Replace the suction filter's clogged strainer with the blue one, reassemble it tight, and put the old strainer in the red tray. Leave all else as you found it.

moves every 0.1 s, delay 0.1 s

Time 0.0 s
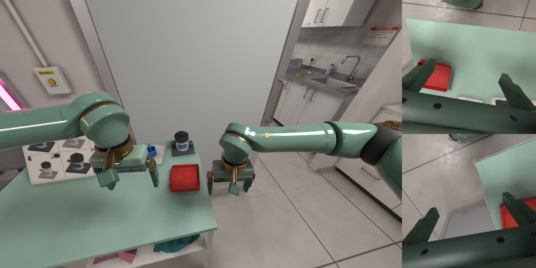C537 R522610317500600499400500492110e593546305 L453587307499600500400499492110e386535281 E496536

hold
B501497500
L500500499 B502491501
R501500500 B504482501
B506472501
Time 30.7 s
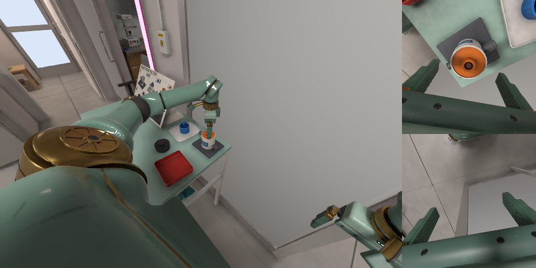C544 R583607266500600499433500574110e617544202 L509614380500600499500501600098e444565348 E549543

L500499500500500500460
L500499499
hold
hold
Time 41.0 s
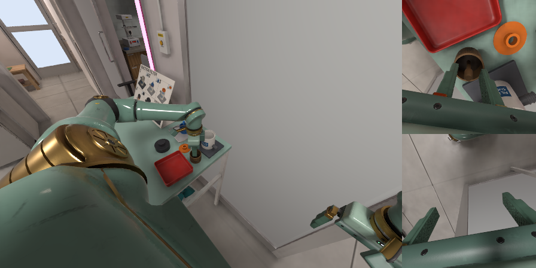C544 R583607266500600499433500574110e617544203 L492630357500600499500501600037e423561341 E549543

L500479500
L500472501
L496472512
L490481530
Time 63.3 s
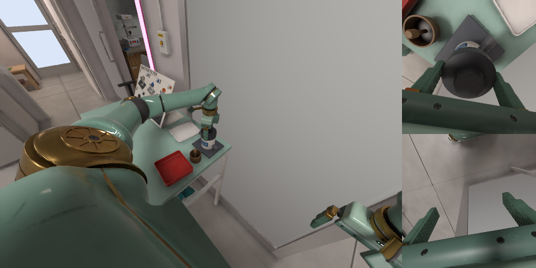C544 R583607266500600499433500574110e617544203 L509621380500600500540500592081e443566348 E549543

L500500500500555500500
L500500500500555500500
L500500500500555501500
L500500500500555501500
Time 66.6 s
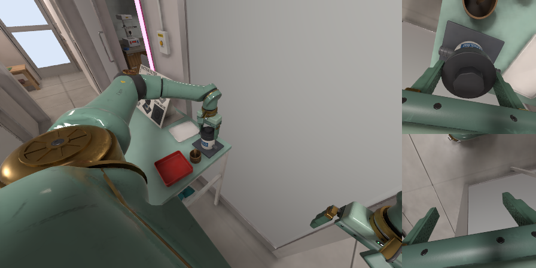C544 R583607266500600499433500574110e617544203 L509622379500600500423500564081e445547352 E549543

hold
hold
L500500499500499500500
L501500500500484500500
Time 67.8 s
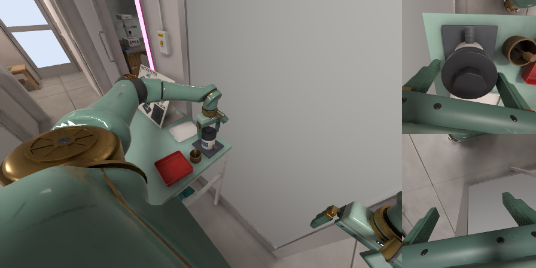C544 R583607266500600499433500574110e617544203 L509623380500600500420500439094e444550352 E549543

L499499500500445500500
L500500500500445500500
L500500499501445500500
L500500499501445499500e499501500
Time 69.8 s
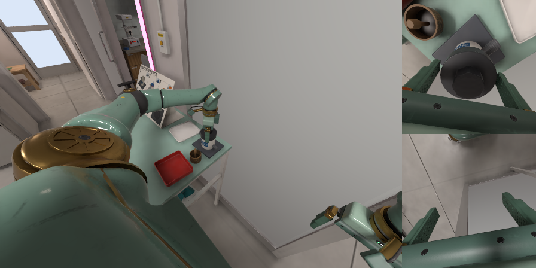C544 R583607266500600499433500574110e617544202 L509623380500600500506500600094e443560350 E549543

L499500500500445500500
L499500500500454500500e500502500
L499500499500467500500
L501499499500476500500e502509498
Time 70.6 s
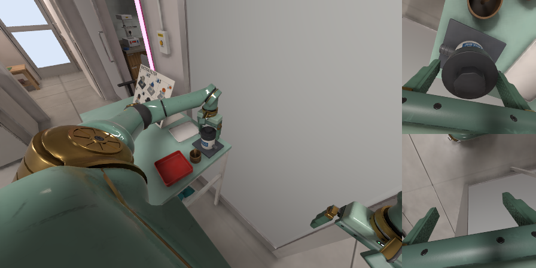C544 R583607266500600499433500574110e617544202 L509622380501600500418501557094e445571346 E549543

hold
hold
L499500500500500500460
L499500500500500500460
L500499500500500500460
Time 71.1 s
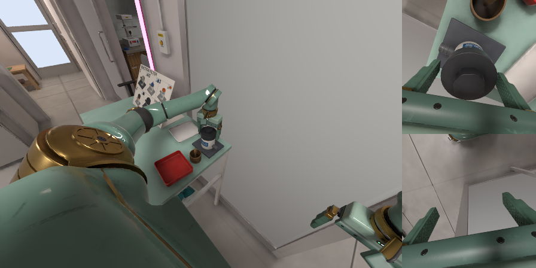C544 R583607266500600499433500574110e617544202 L509623380500600500416500554084e445574345 E549543

L500499500500500500490
L500500500500507500490
L499500500500528500490
L499501500500547500500
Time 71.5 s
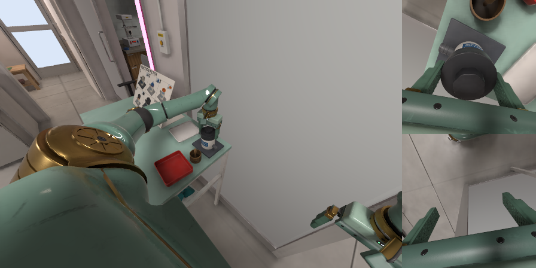C544 R583607266500600499433500574110e617544203 L509623380500600500418500557081e445573345 E549543

L499501500500555500500
L499501500500556500500
L499501500500557500500
L499501500499557500500
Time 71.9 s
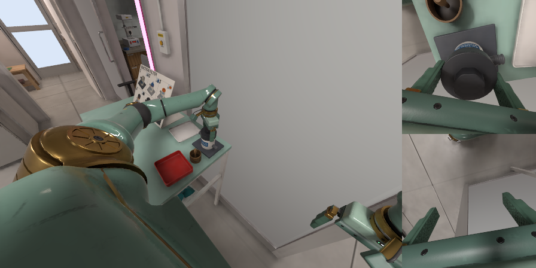C544 R583607266500600499433500574110e617544203 L509623380500600500477500597081e444569347 E549543

L499501500499557500500
L499501500499556500500
L499501500499556500500
L499501500499556500500
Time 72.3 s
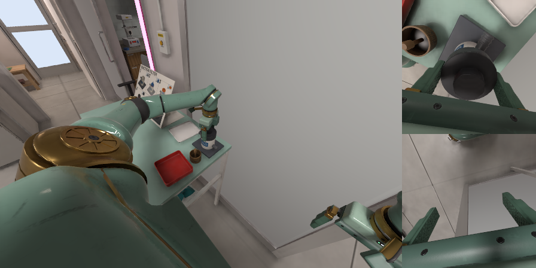C544 R583607266500600499433500574110e617544203 L509623380501600500556499583081e443565348 E549543

L499501500499557501500
L499501500500557501500
L499500500500557501500
L499500500500556501500
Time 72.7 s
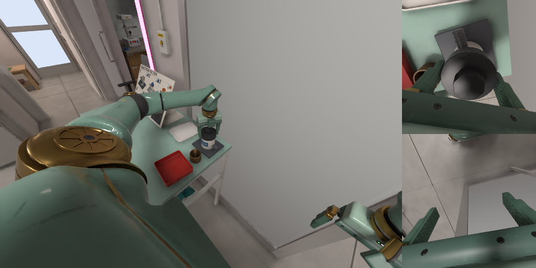C544 R583607266500600499433500574110e617544203 L509623380501600500599499516081e443562349 E549543

L499500500500556501500
L499500500500557501500
L499500500500557501500
L499500500500557501500
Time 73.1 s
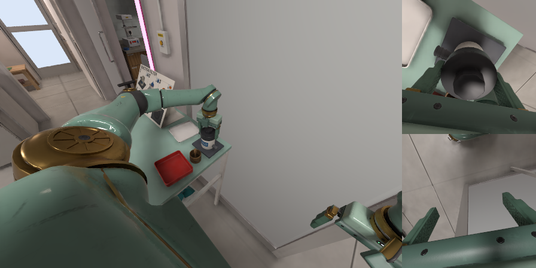C544 R583607266500600499433500574110e617544203 L509623380501600500579499439081e443559350 E549543

L499500500501556501500
L499500500501556501500
L499500500501557500500
L499500500501557500500
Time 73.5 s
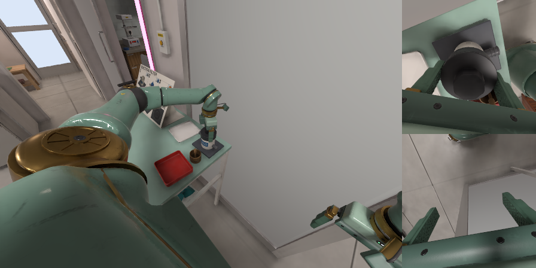C544 R583607266500600499433500574110e617544202 L509623380501600499509499400081e443557350 E549543

L499500500501556500500
L499500500501556500500
L499500500501556500500
L499500500501557500500
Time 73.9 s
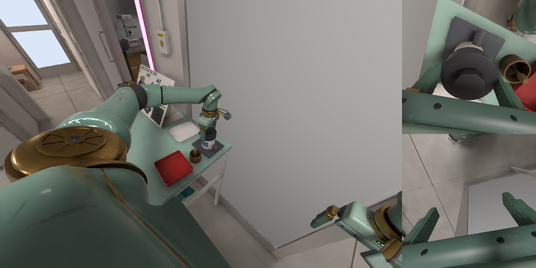C544 R583607266500600499433500574110e617544202 L509623380500600499433500425081e444555351 E549543

L499500500501557500500
L499500500501557500500
L499500500500557500500
L499500500500553500500
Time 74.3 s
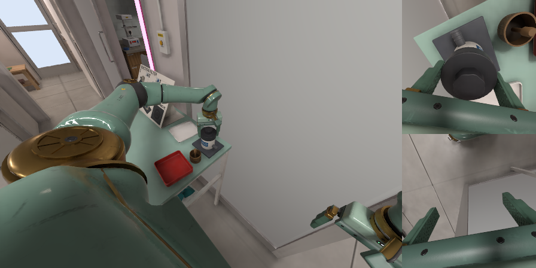C544 R583607266500600499433500574110e617544202 L509624379500600500400500498081e444553351 E549543

L499500500500541500500
L499500500500527500500
L499500500500515500500
hold
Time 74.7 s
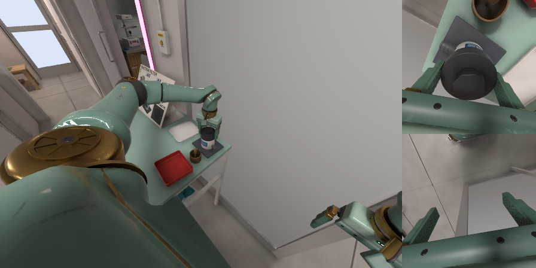C544 R583607266500600499433500574110e617544203 L509624380500600500415500553081e444551351 E549543

hold
L501500499500502499518
hold
hold
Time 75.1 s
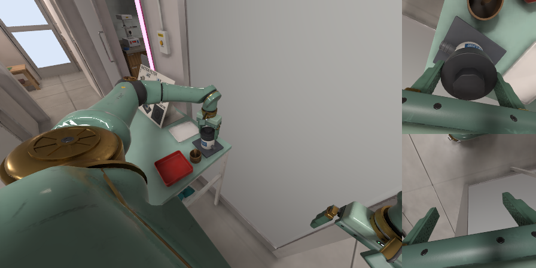C544 R583607266500600499433500574110e617544203 L509624380500600500418500557095e444551351 E549543

hold
L500499499500500500500
L497494496500499500500
L494487492500498500500
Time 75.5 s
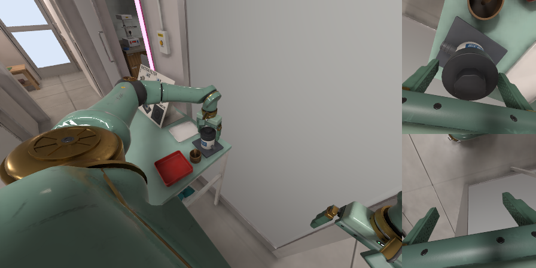C544 R583607266500600499433500574110e617544202 L509624379500600500418501558099e444551351 E549543

L486484482500497500500
L478484470500497500500
L472489462500497500500
L471495460500497500500
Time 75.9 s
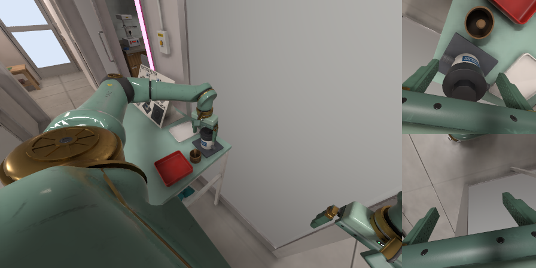C544 R583607266500600499433500574110e617544202 L502617370501600500416500555099e436548349 E549543

L475500467499497500500
L482501476499497500500
L490501486499498501500
L496501494499499501500
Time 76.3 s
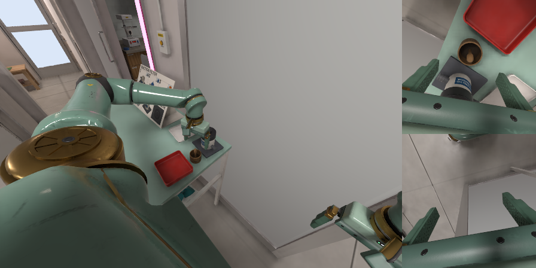C544 R583607266500600499433500574110e617544203 L493617358501600501414500551099e423546345 E549543

hold
hold
L500506500500500500460
L499513500500500500460
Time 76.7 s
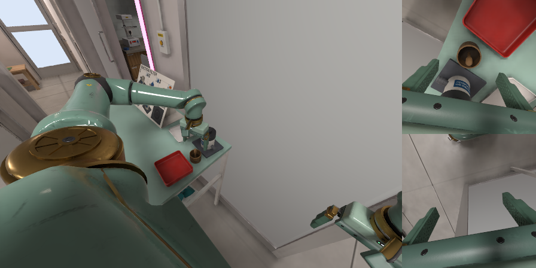C544 R583607266500600499433500574110e617544202 L493618357500600500414500551098e423546344 E549543

L499522500500500500460
L499526500500500500472
L499522500
L500515499
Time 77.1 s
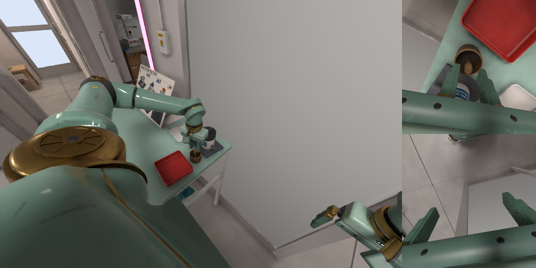C544 R583607266500600499433500574110e617544202 L492627357500600500414500551030e424548345 E549543

L500508499
hold
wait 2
L500499500500500500469
hold
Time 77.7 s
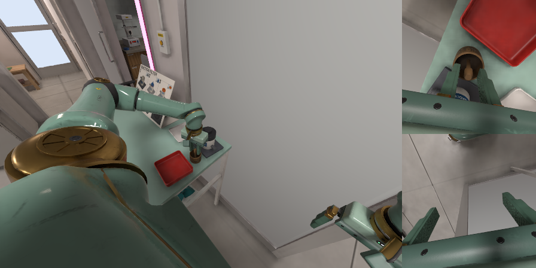C544 R583607266500600499433500574110e617544202 L492630357500600500414500551030e425550345 E549543

hold
hold
L500496499
L500489499
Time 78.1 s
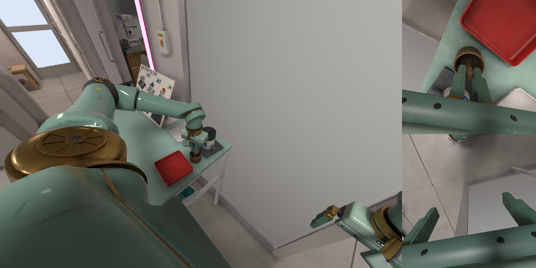C544 R583607266500600499433500574110e617544202 L492630357500600500414500551013e425550345 E549543

L499478500
L498469499
L490467493
L475474485
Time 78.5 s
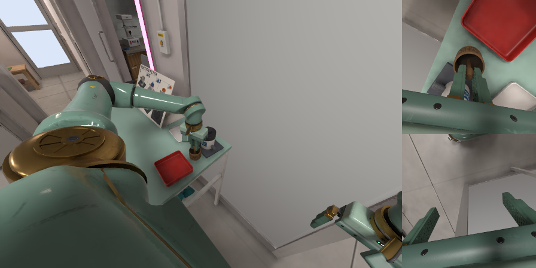C544 R583607266500600499433500574110e617544202 L492622357500600500414500551013e423547344 E549543

L462484479
L456494475
L458506476
L466517481
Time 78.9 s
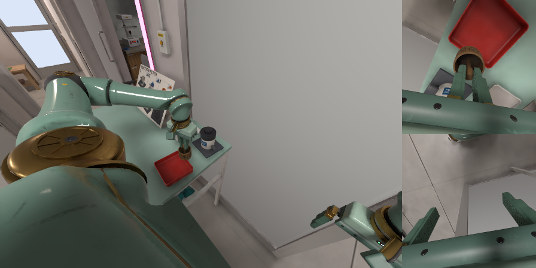C544 R583607266500600499433500574110e617544203 L479615350500600500414500551013e410542335 E549543

L477525488
L489528494
L496525497
L499519499
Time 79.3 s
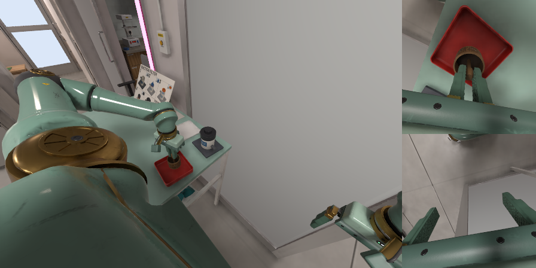C544 R583607266500600499433500574110e617544203 L469624344500600499414500551013e404539330 E549543

L500511499
L500504500
hold
hold
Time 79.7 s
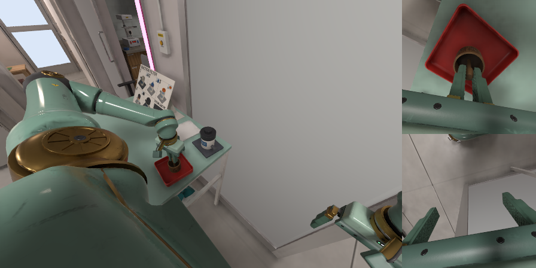C544 R583607266500600499433500574110e617544203 L469629344500600500414500550013e405541332 E549543

L500500500500500500540
L500500500500500500540
L500500500501500500540
L500500500501500500518
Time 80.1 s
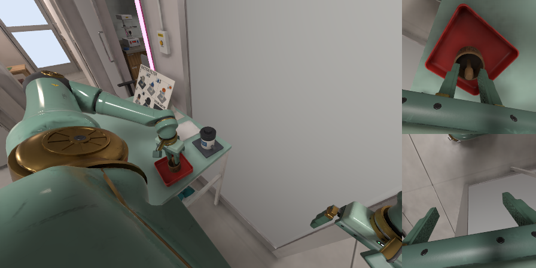C544 R583607266500600499433500574110e617544203 L469629344500600499414501550048e405541332 E549543

hold
hold
L500495500
L500486500500498500500
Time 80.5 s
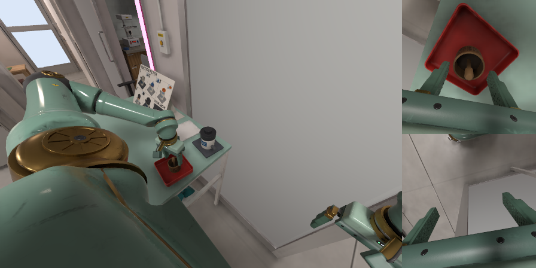C544 R583607266500600499433500574110e617544203 L469629344500600500414500550066e405541332 E549543

L500474500500497500500e492497492
L500461499500496500500e489497488
L501453499499496500500
L501451500499497500500
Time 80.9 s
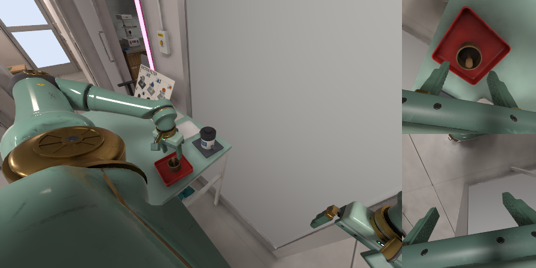C544 R583607266500600499433500574110e617544203 L469617344500600500411500547066e402539328 E549543

L500459500499497500500
L500469500500496500500
L500482499
L500492499
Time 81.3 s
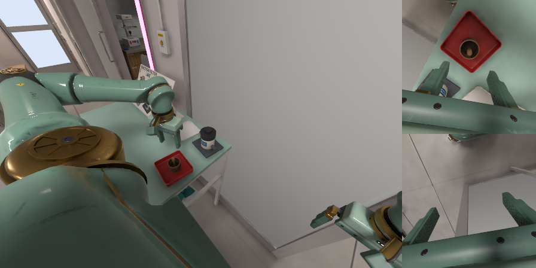C544 R583607266500600499433500574110e617544203 L469601344500600500409500542066e399537325 E549543

hold
hold
hold
hold
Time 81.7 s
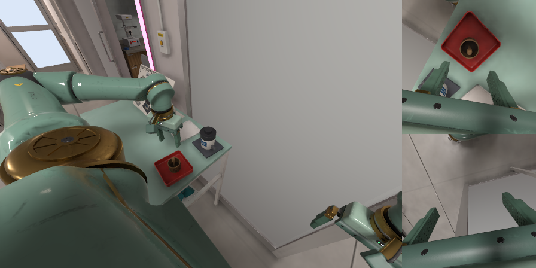C544 R583607266500600499433500574110e617544202 L469601344500600500409500542066e399537325 E549543

hold
hold
hold
hold
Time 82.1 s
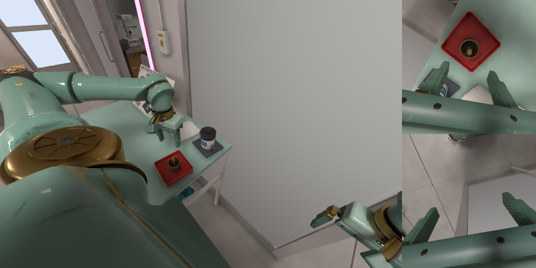C544 R583607266500600499433500574110e617544203 L469601344500600500409500542066e399537325 E549543

done
